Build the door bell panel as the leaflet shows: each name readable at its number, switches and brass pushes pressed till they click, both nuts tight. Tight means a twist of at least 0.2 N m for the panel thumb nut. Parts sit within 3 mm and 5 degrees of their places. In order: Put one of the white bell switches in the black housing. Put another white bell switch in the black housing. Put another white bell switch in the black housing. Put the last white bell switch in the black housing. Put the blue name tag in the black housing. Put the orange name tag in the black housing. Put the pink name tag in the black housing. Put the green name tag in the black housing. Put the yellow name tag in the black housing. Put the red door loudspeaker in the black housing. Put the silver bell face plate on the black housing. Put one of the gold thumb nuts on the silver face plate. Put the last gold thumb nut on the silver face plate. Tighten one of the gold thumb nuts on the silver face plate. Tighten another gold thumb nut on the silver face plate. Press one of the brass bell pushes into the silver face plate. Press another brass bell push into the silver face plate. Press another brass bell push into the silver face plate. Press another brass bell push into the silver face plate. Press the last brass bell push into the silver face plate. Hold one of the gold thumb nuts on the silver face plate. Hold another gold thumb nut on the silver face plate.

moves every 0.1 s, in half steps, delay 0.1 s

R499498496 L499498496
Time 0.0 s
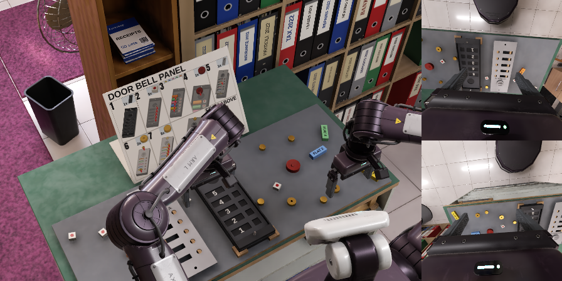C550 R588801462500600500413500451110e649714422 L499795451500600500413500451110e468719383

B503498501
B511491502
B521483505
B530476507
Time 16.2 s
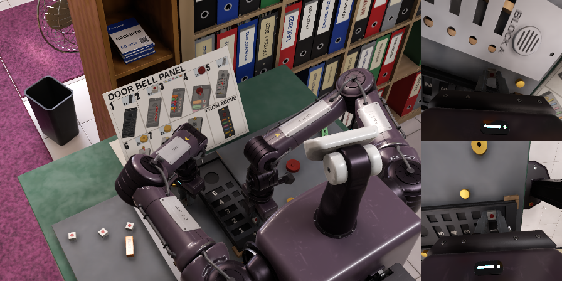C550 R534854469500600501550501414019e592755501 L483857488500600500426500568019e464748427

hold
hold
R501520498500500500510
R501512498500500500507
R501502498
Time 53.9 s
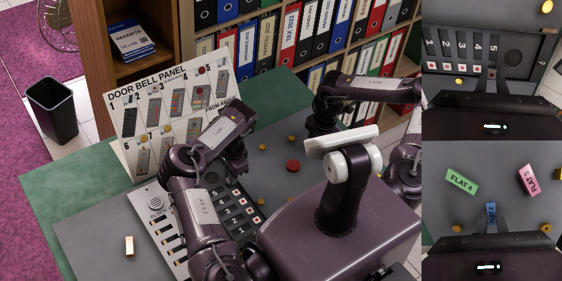C550 R586857534500600501558500418019e638752494 L515848501500600500450500586019e485753438

hold
hold
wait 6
L499510494
L499520494
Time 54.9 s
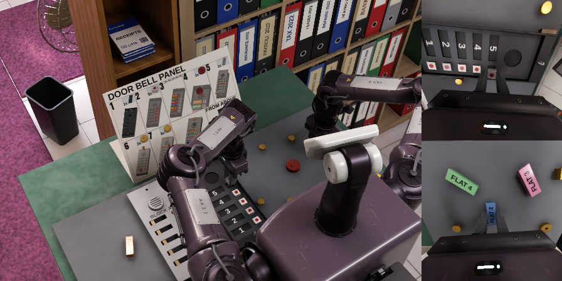C550 R586857534500600501558500418019e638752494 L515849501500600500450500586019e484754438

L499520494
L499516496
L500508500
hold
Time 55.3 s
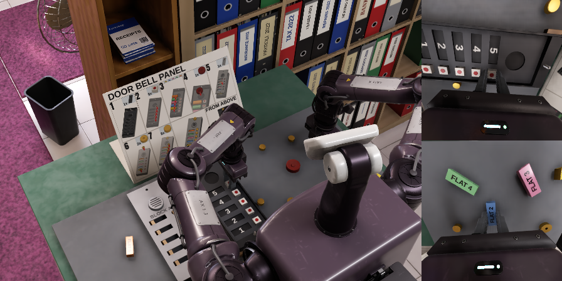C550 R586857534500600501558500418019e638752494 L515853501500600500450500586019e485756438

L498500499
L495502495
L496502493
L498502492
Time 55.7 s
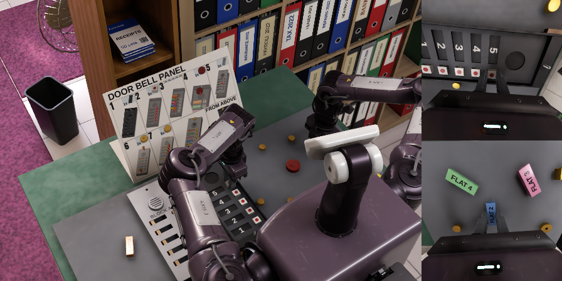C550 R586857534500600501558500418019e638752494 L515853501500600500450500586019e484756438

L502500493
L503500495
L501500498
L500500500
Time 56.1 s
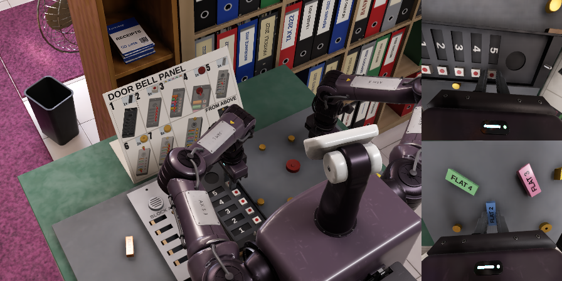C550 R586857534500600501558500418019e638752494 L515853501500600500450500586019e485757438

L500500498
L499502496
hold
L499502494
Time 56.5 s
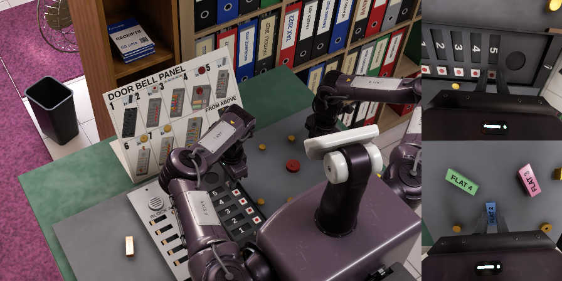C550 R586857534500600501558501418019e638752494 L515853501500600500450500586019e485757438

hold
hold
L499510496
L499516496
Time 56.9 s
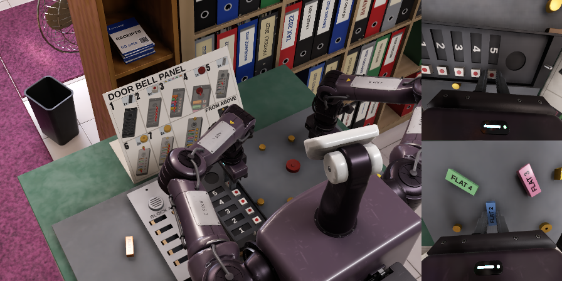C550 R586857534500600501558501418019e638752494 L515854501500600500450500586019e485757438

L499520496
L499522496
hold
hold
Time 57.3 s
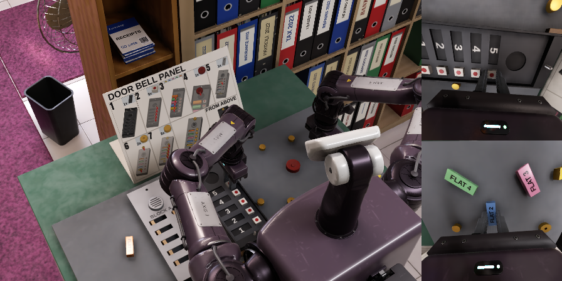C550 R586857534500600501558501418019e637752494 L515854501500600500449500586019e486757438

hold
L501522496500500500510
L501512496500500500507
R498498500 L501504496
R498482500 L501502496
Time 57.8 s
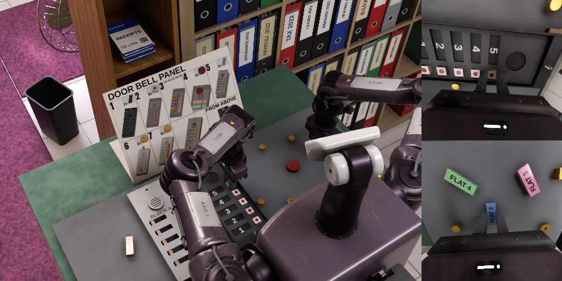C550 R586856534500600500558500418019e637752494 L515854501500600500450500586025e485757438

R498464499
R493450489 L499496494
R484446479
R468456465500502500500
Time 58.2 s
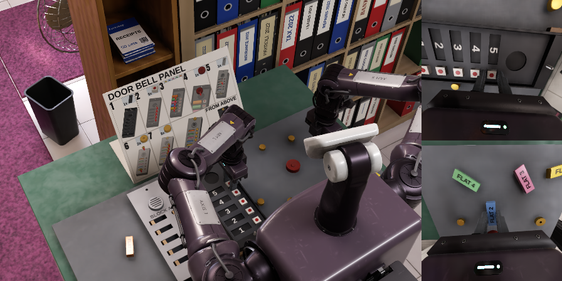C550 R584847533500600501558501418019e640749493 L515854501500600500450500586026e485757438

R453474454 L499496496
R440488443500502500500 L500488498
R429496431e457494519 L497476497
R421498423500502500500e444494522 L491468490500506500500
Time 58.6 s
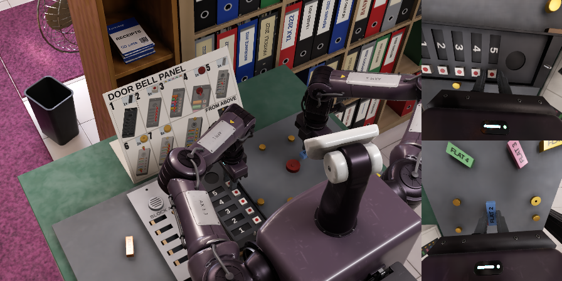C550 R569844519500600501556501417019e635748495 L514851500500600500450500587026e484755438

R418498420500504500500e440498523 L481464480500516500507
R418498420e434502523 L461472469500530500500
R418500420498502500500e425502521 L444482456500544500500
R418500420498504500500e422504518 L428492444500556500500
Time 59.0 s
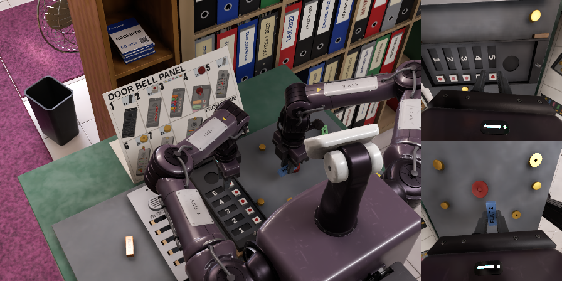C550 R553844504500600500554500416019e621747500 L507846495500600500470500595026e474749433

R416498420e415506513 L414496437500568500500
R418498420500502500500e407506509 L406500431500576500500e433464445
R418500420500502500500e401494500 L403500427500578500500e438462441
R423500422500502500500e402486494 L403498425498580500500
